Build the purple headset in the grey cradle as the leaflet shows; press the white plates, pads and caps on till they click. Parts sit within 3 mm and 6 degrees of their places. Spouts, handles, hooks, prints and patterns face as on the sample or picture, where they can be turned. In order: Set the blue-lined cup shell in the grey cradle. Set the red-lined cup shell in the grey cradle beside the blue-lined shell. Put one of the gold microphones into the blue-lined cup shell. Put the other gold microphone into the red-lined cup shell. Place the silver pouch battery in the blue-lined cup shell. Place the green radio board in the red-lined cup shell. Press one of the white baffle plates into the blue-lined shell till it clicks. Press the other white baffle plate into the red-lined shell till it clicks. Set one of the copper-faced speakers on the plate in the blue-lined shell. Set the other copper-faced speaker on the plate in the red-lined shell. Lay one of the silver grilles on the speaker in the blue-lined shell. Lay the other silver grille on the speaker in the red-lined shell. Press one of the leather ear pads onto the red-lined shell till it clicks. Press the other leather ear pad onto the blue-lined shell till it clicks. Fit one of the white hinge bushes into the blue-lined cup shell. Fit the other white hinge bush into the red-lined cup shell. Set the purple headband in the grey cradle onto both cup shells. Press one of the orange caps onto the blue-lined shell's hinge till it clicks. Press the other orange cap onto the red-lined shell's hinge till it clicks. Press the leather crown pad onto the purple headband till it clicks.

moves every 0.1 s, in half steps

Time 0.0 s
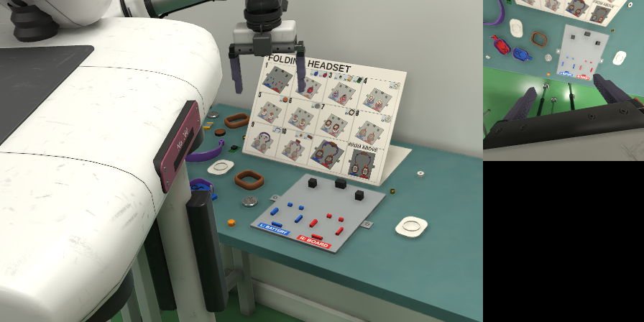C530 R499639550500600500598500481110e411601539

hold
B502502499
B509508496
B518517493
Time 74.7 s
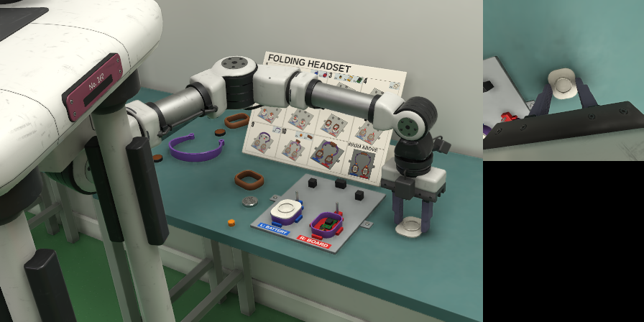C530 R562706522500600500578500437045e482639564

hold
R498500501500498500460
R498500501500498500460
R501500502500500500460
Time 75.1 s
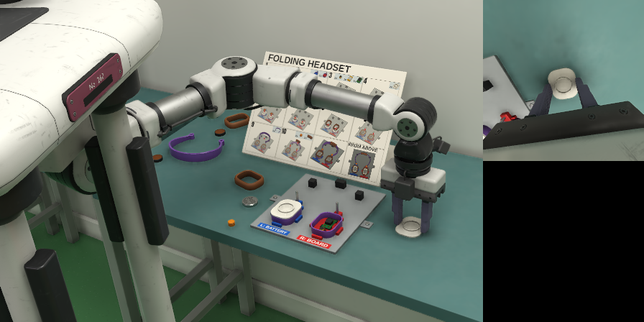C530 R562706522500600500579500438045e482639564

hold
R500500500500500500464
hold
hold
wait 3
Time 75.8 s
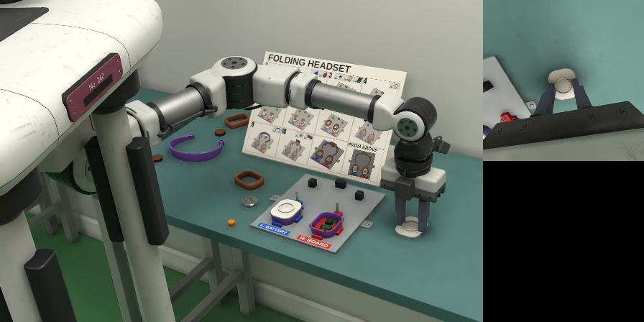C530 R562706522500600500578500438033e482639564

R500486500
R498468501
R490444502
R477430502
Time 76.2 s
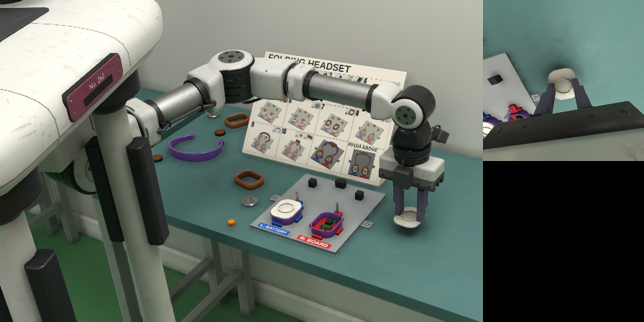C530 R560698522500600500578500438033e481636565

R450430505500498500500
R425442506
R407462509498496501500
R399482510
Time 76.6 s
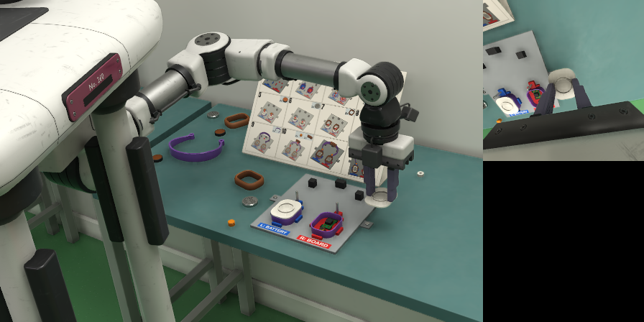C530 R544687524501600500580499440033e471628573

R395500511499496503500
R397514510e430504545
R410530507501498502500e436518540
R429544506500498500500e453524527
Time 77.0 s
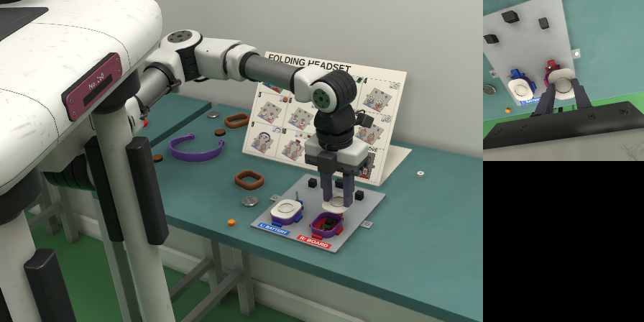C530 R525691526500600500581500441033e456629583

R457546504
R479538502
R494524500
R498514501
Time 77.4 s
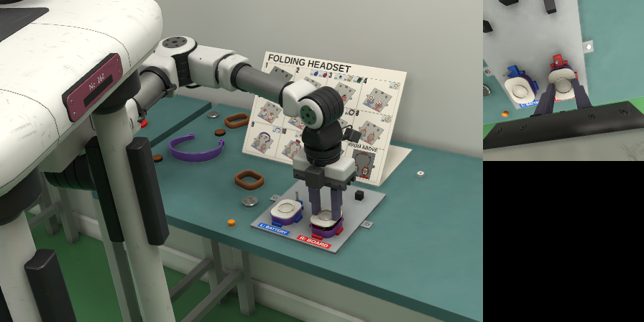C530 R521698526500600500581500441033e452633586

hold
hold
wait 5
R500502500500498500500
R502504499
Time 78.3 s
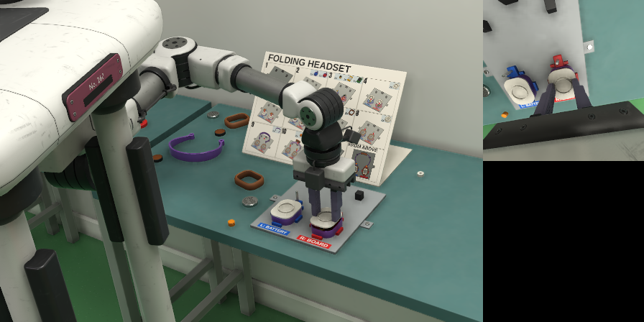C530 R520699526500600500581500442033e452633586

R502508499500498500500
R500510500
R500510500
R500506500
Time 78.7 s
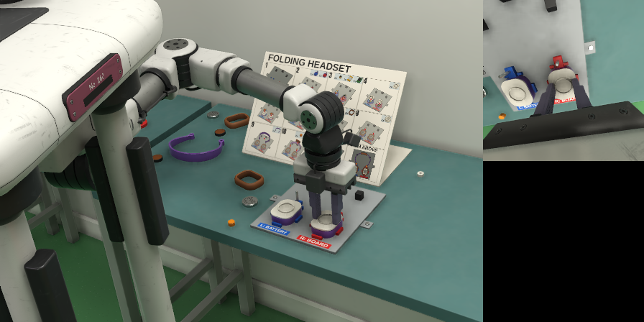C530 R521700526500600500582499442033e452634586

R500504500
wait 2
R500512500
R500522500
R500528500
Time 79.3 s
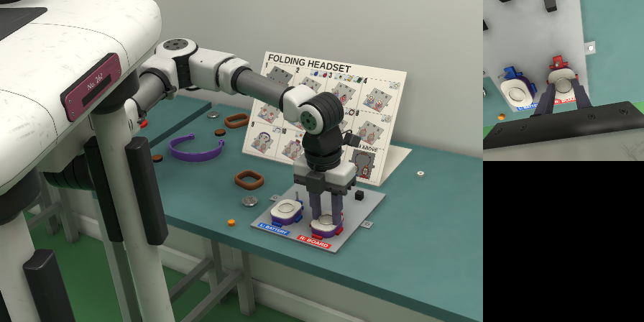C530 R521701526501600500582499442033e452634586

R500534500
R500534500
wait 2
R500516500
R500502500
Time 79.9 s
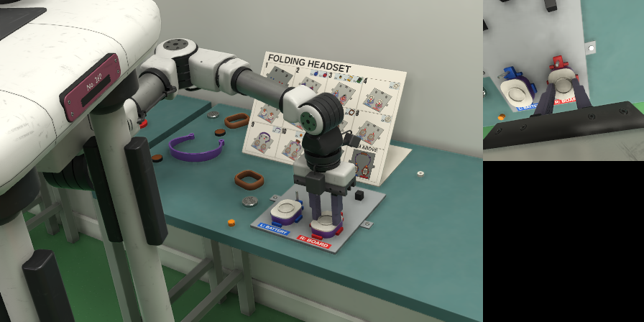C530 R521701526501600500582500442033e452634585

R500500500
R500500500500500500510
R500500500500500500504
hold
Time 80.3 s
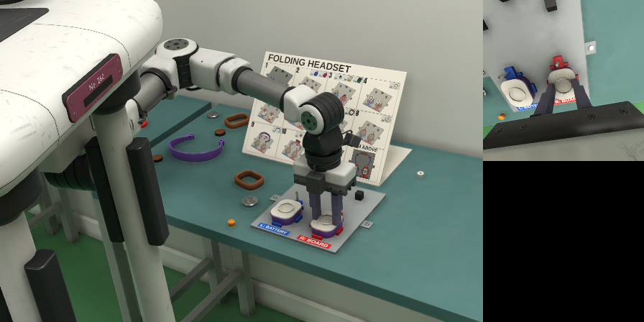C530 R521701526500600500582500442033e452634585

hold
hold
hold
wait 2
R500484500
